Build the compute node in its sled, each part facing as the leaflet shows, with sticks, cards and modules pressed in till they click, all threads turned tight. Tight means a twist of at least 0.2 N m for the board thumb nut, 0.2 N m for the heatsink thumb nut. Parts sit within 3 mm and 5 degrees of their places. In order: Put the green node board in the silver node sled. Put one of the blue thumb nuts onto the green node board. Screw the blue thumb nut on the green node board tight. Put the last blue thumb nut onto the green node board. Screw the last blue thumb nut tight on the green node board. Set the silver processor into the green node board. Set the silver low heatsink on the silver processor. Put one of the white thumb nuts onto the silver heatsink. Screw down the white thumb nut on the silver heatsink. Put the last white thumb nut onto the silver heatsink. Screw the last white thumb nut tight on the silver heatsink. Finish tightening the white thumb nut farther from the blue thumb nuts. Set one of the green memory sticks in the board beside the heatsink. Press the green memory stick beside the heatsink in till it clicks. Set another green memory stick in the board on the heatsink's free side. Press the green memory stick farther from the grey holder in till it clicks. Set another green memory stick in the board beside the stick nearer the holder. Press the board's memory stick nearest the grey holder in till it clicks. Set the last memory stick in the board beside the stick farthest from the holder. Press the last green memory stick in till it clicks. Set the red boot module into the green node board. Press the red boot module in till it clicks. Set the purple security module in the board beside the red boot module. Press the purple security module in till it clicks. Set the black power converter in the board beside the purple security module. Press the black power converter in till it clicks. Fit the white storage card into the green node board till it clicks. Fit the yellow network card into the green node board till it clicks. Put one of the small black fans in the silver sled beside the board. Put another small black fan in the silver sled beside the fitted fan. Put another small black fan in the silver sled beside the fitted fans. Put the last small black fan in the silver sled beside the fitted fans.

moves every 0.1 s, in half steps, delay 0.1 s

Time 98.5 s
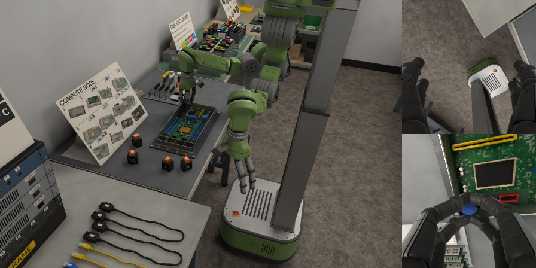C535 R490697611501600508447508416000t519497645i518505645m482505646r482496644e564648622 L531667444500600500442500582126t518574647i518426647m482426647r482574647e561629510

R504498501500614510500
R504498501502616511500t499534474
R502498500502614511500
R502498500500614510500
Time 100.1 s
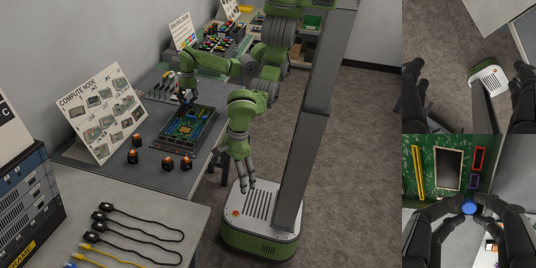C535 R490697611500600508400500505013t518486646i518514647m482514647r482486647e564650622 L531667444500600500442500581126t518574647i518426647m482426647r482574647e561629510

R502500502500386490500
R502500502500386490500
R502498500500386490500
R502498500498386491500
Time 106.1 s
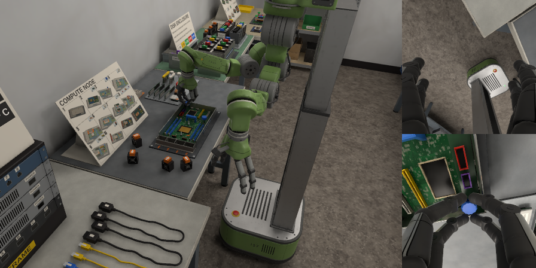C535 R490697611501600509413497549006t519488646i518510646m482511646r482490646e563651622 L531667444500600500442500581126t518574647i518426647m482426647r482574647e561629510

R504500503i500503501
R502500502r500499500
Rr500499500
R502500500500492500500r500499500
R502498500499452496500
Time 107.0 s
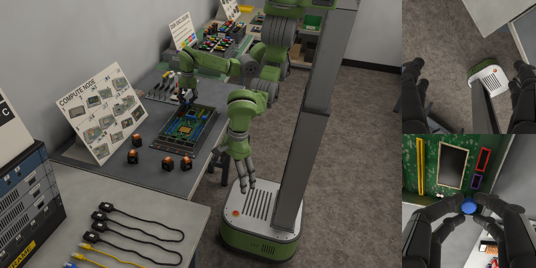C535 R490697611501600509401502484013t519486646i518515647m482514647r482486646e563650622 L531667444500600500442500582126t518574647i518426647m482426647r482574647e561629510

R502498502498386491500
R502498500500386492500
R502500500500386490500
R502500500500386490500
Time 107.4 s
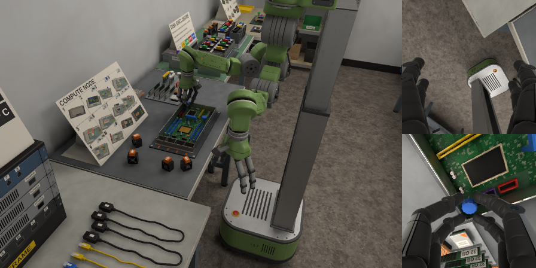C535 R490697611501600509448508415013t519486646i518515647m482514647r482486646e563649622 L531667444500600500442500581126t518574647i518426647m482426647r482574647e561629510

R502500500498386489500
R502498500498386489500
R502498502500386492500
R504500503500386492500
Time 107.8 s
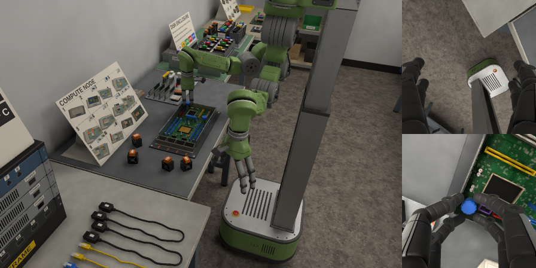C535 R490697611502600509521508403013t519486646i518515647m482514647r482486646e563647622 L531667444500600500442500581126t518574647i518426647m482426647r482574647e561629510

R504498501498386489500
R502498500498386489500
R502498500500386492500
R502498500500386492500
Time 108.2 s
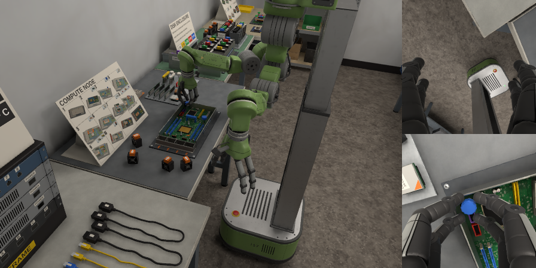C535 R490697611501600509593502462013t519486646i518515647m482514647r482486646e564645622 L531667444500600500442500581126t518574647i518426647m482426647r482574647e561629510

R502498500500388490500
R502498502500388490500
R504500501498386489500
R504500501498386491500
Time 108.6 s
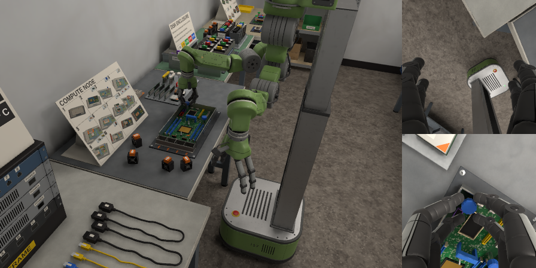C535 R490697611501600510594496535013t519486646i518515647m482514647r482486646e564643622 L531667444500600500442500581126t518574647i518426647m482426647r482574647e561629510

R502498502498386491500
R502498502500386490500
R502498500500386490500
R502500500498386491500
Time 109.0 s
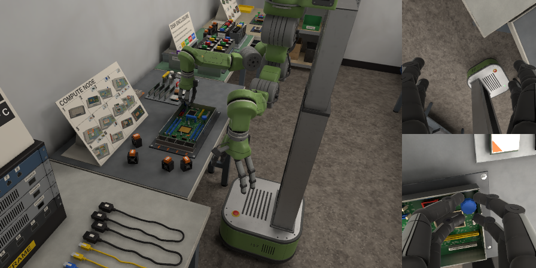C535 R490697611500600509534491594013t519486646i518515647m482514647r482486646e565640622 L531667444500600500442500581126t518574647i518426647m482426647r482574647e561629510

R502500500498386491500t500502500i500497500m500497500r500503500
R504500503500386490500t500504500i500494500m500495500r500505500
R504502501500394490500
R502502500499430494500t500504501i500494500m500495500r500505500
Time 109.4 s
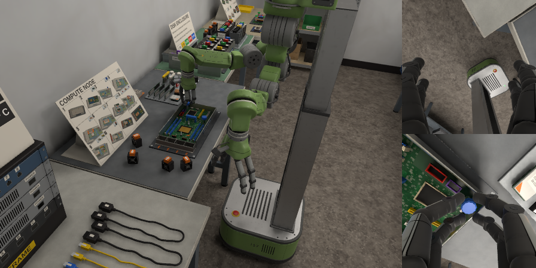C535 R490697611500600509450492586009t519488646i518513647m482512647r482488647e565637622 L531667444500600500442500581126t518574647i518426647m482426647r482574647e561629510

R502498500498478498500t500504500i500494499m500495500r500505500
R502498502499540504500t500504500i500495500m500495500r500505500
R502500500500590508500t500501499i500497499m500498499r500501499
R504500501500610510500t500515492i500478488m500478488r500521488
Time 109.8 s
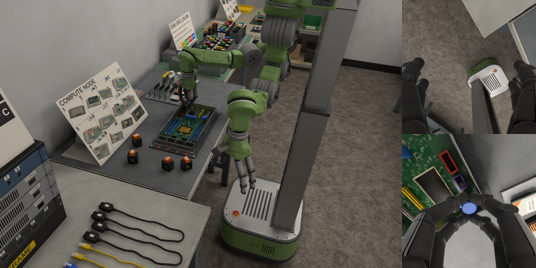C535 R490697611500600509436494576000t519492647i518507647m482507647r482493647e565637622 L531667444500600500442500582126t518574647i518426647m482426647r482574647e561629510

R504500501500614510500t500528482i500461471m500461471r500538472
R502498500500614510500t500536473i500453456m500452457r500546458
R502498500502614511500t499535474i500454457r500545459
R502498500502614511500t499534475m500454458r500545460
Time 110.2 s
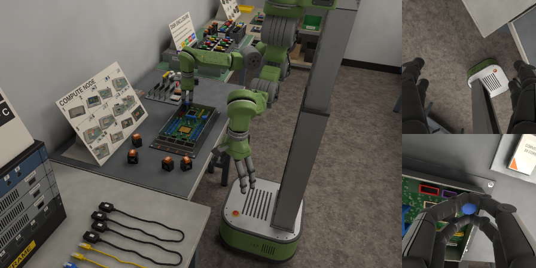C535 R490697611500600509525492596000t519495645i518504646m482505646r482496645e565641622 L531667444500600500442500582126t518574647i518426647m482426647r482574647e561629510

R502498500502614511500
R502498500500614510500
R502498500500614510500
R504498501502614511500
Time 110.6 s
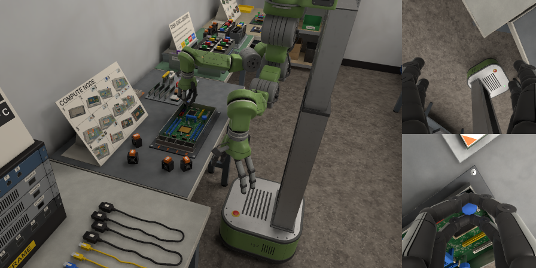C535 R490697611500600509585495553000t519496645i518504646m482505646r482496645e565643622 L531667444500600500442500581126t518574647i518426647m482426647r482574647e561629510

R502498500502614511500
R502498500500614510500i500454458
R502498500500614510500
R502500500500614510500
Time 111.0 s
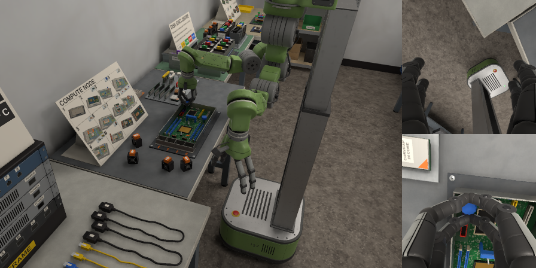C535 R490697611501600509596502470000t519496645i518504646m482505646r482496645e564645622 L531667444500600500442500582126t518574647i518426647m482426647r482574647e561629510

R502500500500614510500
R504498501500614508500
R504500503500614508500
R502500502502614511500
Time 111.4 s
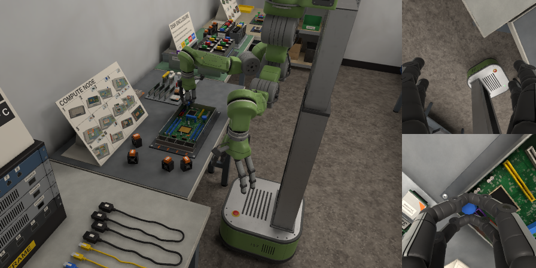C535 R490697611501600509540507408000t519496645i518504646m482505646r482496645e564647622 L531667444500600500442500581126t518574647i518426647m482426647r482574647e561629510

R504500503502614511500
R504500503500614510500
R504500503500614510500
R504500501500614510500
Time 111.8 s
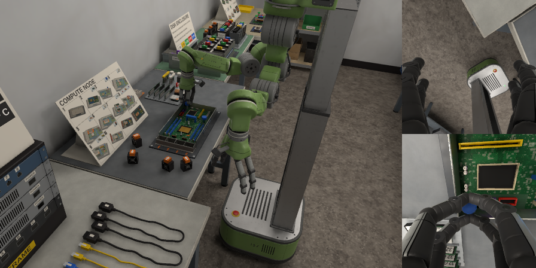C535 R490697611501600508456508410000t519496645i518504646m482505646r482496645e564649622 L531667444500600500442500581126t518574647i518426647m482426647r482574647e561629510

R502500500500614510500r500544461
R504500501500614508500
R504502501500616508500
R502500500500616510500
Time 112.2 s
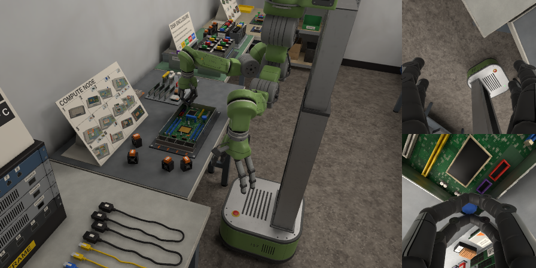C535 R490697611501600508403503474000t518496645i518504646m482505646r482497645e563650622 L531667444500600500442500582126t518574647i518426647m482426647r482574647e561629510

R504502501500608510500t500533476m500454459r500543462
R504502501501570506500t500524484i500464472m500463472r500534474
R502500502502530502500t500506496i500487492m500487492r500511493
Rt500492501i500507500m500506500r500492501
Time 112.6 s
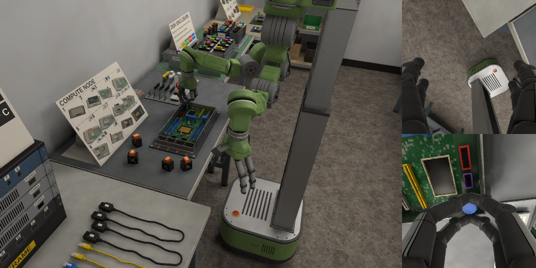C535 R490697611501600508411497545000t519495645i518504646m482505646r482497645e563651622 L531667444500600500442500582126t518574647i518426647m482426647r482574647e561629510

Rt500492502i500510501m500508501r500490502
hold
Ri500508502r500493502
R504496501500494500500t500497500i500505501m500504501r500495501
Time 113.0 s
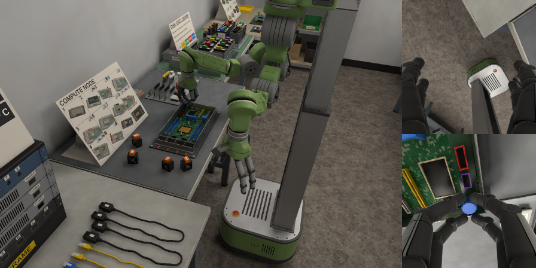C535 R490697611501600509413496548009t519487647i518512646m482512646r482488646e563651622 L531667444500600500442500581126t518574647i518426647m482426647r482574647e561629510

R504492501498456498500t500492499i500508500m500510500r500489500
R502488500497416493500t500492500i500508500r500490500
R502490500500398492500r500493500
R502496500500394492500m500503500r500498500
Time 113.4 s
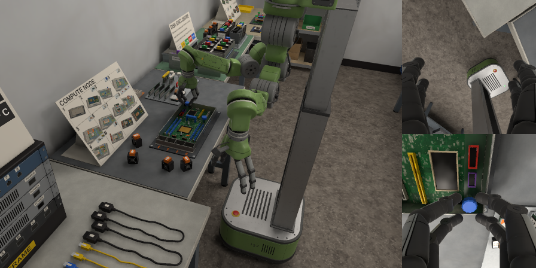C535 R490696611500600508400500509025t519480647i518520647m482521646r482479646e563650622 L531667444500600500442500582126t518574647i518426647m482426647r482574647e561629510

R502500500500394490500
R502498502500394490500
R502498502498394489500
R502500500498394491500
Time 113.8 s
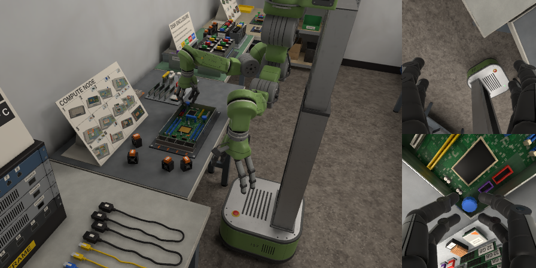C535 R490696611501600509425507434028t519478647i518522647m482522646r482478646e563649622 L531667444500600500442500581126t518574647i518426647m482426647r482574647e561629510

R502498500500394492500
R504498501500394492500
R502498500500394492500
R502498502500394492500
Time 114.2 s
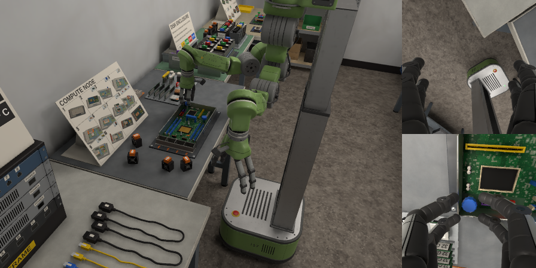C535 R490696611501600509485509401028t519478647i518522647m482522646r482478646e564648622 L531667444500600500442500582126t518574647i518426647m482426647r482574647e561629510

R504500501500394490500
R502500500500394490500
R502498500498394491500
R504498501498394491500
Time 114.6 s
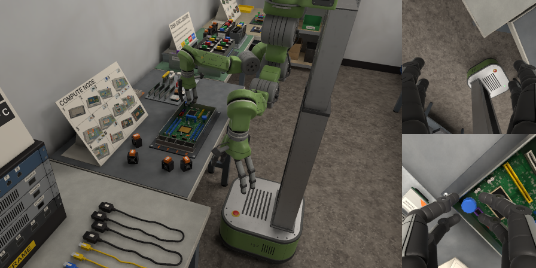C535 R490696611501600509561507421028t519478647i518522647m482522646r482478646e564646622 L531667444500600500442500581126t518574647i518426647m482426647r482574647e561629510

R502498502500394492500
R502498500500400492500
R504498499491430494500
R505498495482458496500
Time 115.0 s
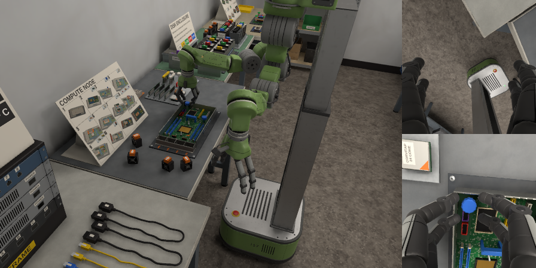C535 R490696611501600509599500487028t519478647i518522647m482522646r482478646e564644622 L531667444500600500442500581126t518574647i518426647m482426647r482574647e561629510

R506500491470462496500
R507500487462456494500
R506504491468464496500
R505508495480480500500
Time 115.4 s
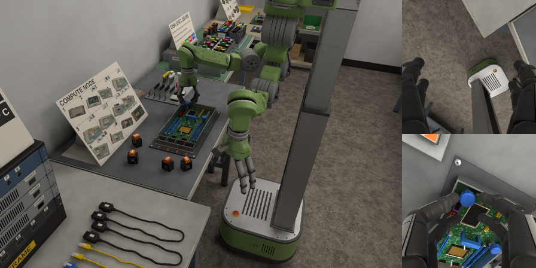C535 R491696608505599490598498521028t519478647i518522647m482522646r482478646e564644625 L531667444500600500442500581126t518574647i518426647m482426647r482574647e561629510

R502506498490492500500
R502502500t500504500i500497500m500497500r500502500
Rt500506500i500495500m500492500r500508500
Rt500506500m500493500r500510500
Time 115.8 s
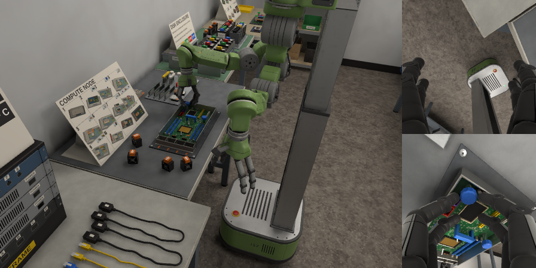C535 R491697607507598481595499530026t519479647i518521647m482522647r482478646e563644627 L531667444500600500442500582126t518574647i518426647m482426647r482574647e561629510

Rt500500499i500495500r500505500
Ri500500499m500495500r500505500
Rt500517493i500478491m500481491r500518491
Rt500532484i500461477m500463477r500536477
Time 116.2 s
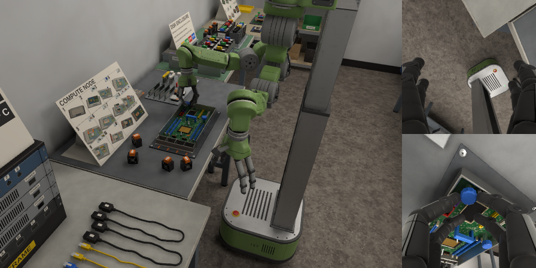C535 R491697607507598481595499530023t519480647i518519647m482514646r482487646e563644627 L531667444500600500442500581126t518574647i518426647m482426647r482574647e561629510

Rt500541475i500450463m500456464r500543464
R502498500500504500500m500463469r500537469
R502498502500522500500m500463470r500537470
R500498502500544502500t500538476r500536471
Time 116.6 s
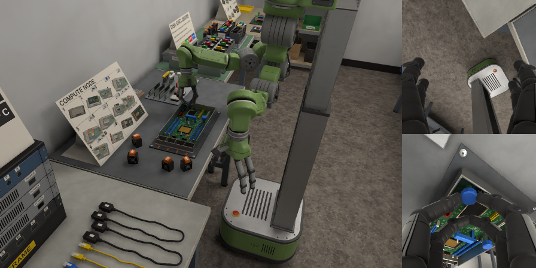C535 R491697607506598481596499527018t519484646i518517646m482504642r482495642e564645627 L531667444500600500442500581126t518574647i518426647m482426647r482574647e561629510

R498498502502554500500
R498498502502558500500
R498498502500558500500
R497496504500556500500
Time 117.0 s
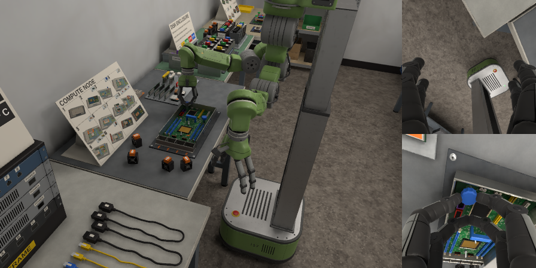C535 R490697607499598480600500494018t518484646i518517646m482504642r482495642e566647627 L531667444500600500442500581126t518574647i518426647m482426647r482574647e561629510

R497496504500556500500
R497496504500558500500
R499496504500558500500
R499496504500558500500
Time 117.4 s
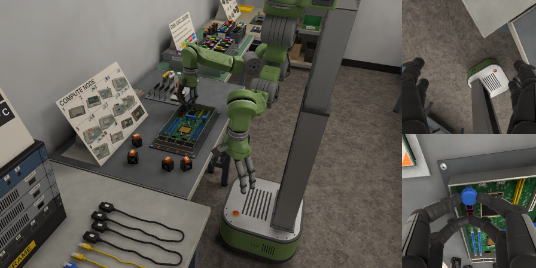C535 R488697607491598482589500454018t518484646i518517646m482504642r482495642e569649627 L531667444500600500442500582126t518574647i518426647m482426647r482574647e561629510

R499496506500558500500
R499496506500554500500
R502496502500536500500
hold
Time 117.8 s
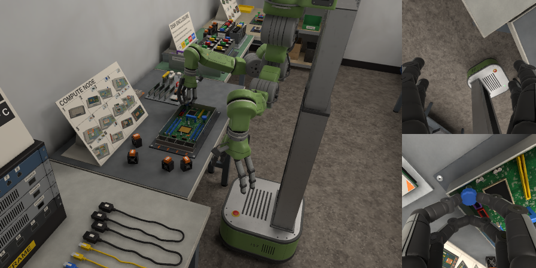C535 R487697608485598487564500423018t517484646i518517646m482504642r482495642e571651627 L531667444500600500442500582126t518574647i518426647m482426647r482574647e561629510

hold
hold
Rt501521490i499471486m500479488r500521488
Rt500499500i500499500m500499500r500501500
Ri500501500m500501500r500499500
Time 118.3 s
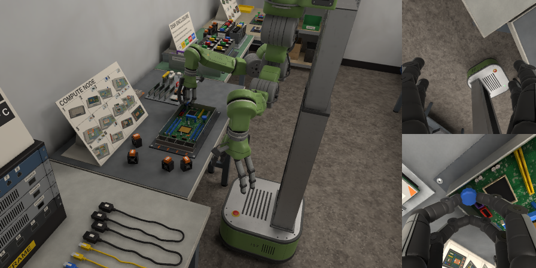C535 R487697609484598488559500420018t517483646i518517646m482505642r482495642e572651627 L531667444500600500442500582126t518574647i518426647m482426647r482574647e561629510

R502498500t500499500i500502500
Rt500500499i500502500m500501499r500499499
Rt500499500i500502500m500502500r500498500
Rt501495499i500506500m500511502r500490502
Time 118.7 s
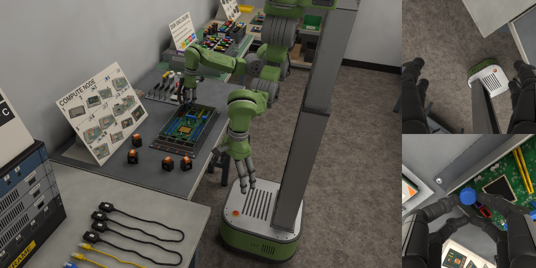C535 R487697608484598488559500419025t516480647i518520646m482508642r482492642e571651626 L531667444500600500442500581126t518574647i518426647m482426647r482574647e561629510

Rt502495500i500505500m500513503r500488503
Rt502494500i500502500m500512503r500488503
Rt502495500m500508502r500492502
hold
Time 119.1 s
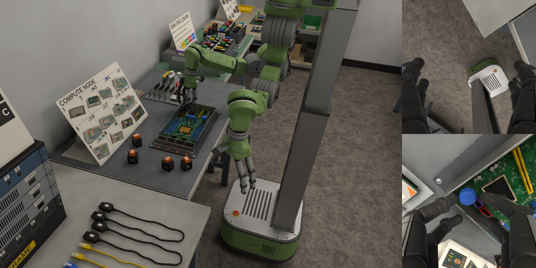C535 R487697608484598488558500419032t518477646i518524646m482519645r482481645e572651626 L531667444500600500442500581126t518574647i518426647m482426647r482574647e561629510

Rt501496501m500503501r500497501
hold
Rt500495502
hold
R504498501500482500500
R506494499500448500500
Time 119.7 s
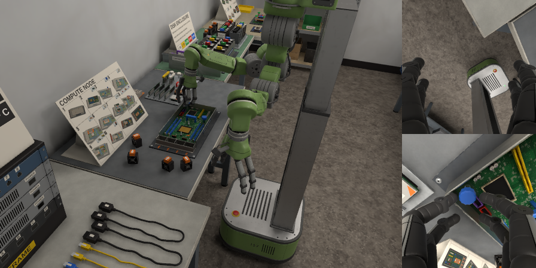C535 R487697608484598488558500419031t519476646i518523646m482523647r482477646e571651626 L531667444500600500442500581126t518574647i518426647m482426647r482574647e561629510

R507492497500424502500
R507496495500416502500
R509500496500416500500t499496501
R511500498500416500500
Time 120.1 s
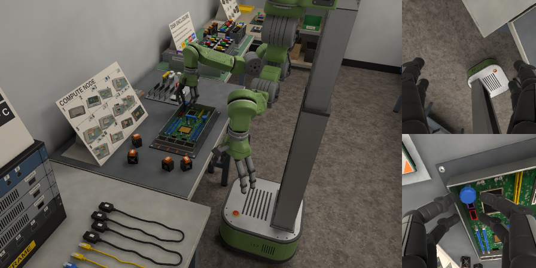C535 R488696607491598482590500455032t519475646i518523646m482523647r482477646e569649627 L531667444500600500442500582126t518574647i518426647m482426647r482574647e561629510

R510500500498414500500t499495502
R512500502498416500500t500500501
R510500502500436500500t500502499m500499500
R508506500500468500500t500509498i500491498m500491498r500509498
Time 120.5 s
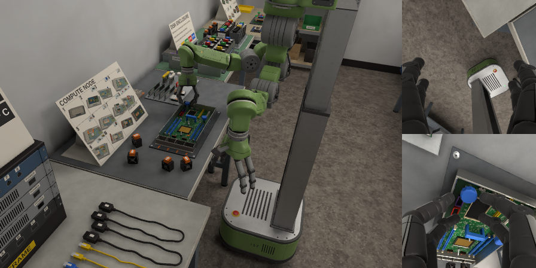C535 R490696607503598480599500517036t518471648i518523646m482523647r482477646e565645627 L531667444500600500442500582126t518574647i518426647m482426647r482574647e561629510

R506508499t500510497i500490497m500489497r500510497
Rt500510498i500489497m500489497r500511497
Ri500490497m500493498r500507498
Rt500506499i500493498m500499500r500501500
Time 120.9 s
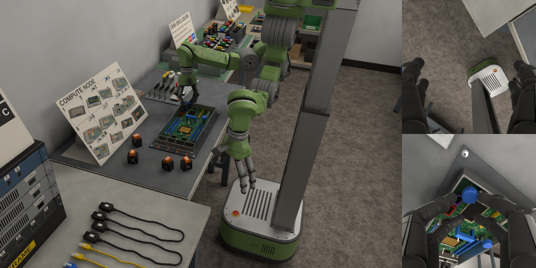C535 R491696607505598481595501531029t519475646i518520646m482514644r482486644e564644627 L531667444500600500442500582126t518574647i518426647m482426647r482574647e561629510

Rt500505499i500493498m500499500r500501500
Rt500504499i500493499m500499500r500501500
R500502498500510500500t500506498i500490498m500496499r500504499
R500502498500530500500t500507498i500489497m500495498r500505498
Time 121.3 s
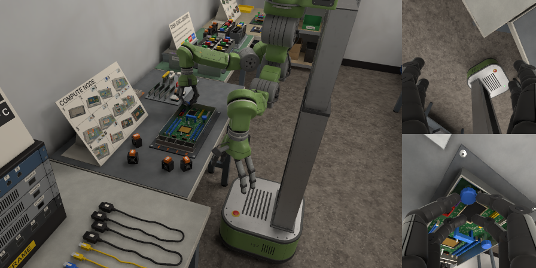C535 R491697607506598481595500530022t519481645i518518645m482511644r482489643e564644627 L531667444500600500442500582126t518574647i518426647m482426647r482574647e561629510

R498502500500544500500t500507498i500487496m500494498r500506498
R496502499498548500500t500508498i500486496r500505499
R496502497498548500500t500509497i500485495m500495498r500505498
R496502497500548500500t500510497i500484495m500494498r500505498
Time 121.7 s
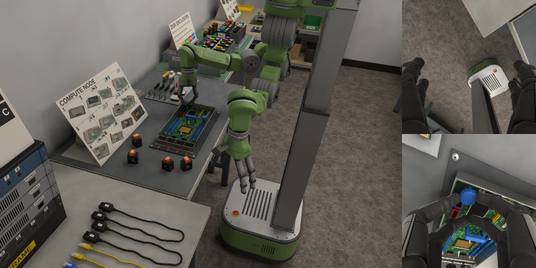C535 R490697607501598480600500504020t518481645i518517645m482507642r482493642e565646627 L531667444500600500442500582126t518574647i518426647m482426647r482574647e561629510

R496500499500538500500t500512496i500481494m500492497r500508497
R500500500t500513495i500480493m500491496r500509496
Rt501514495i500479492m500490496r500510496
Ri500478491m500489495r500511495
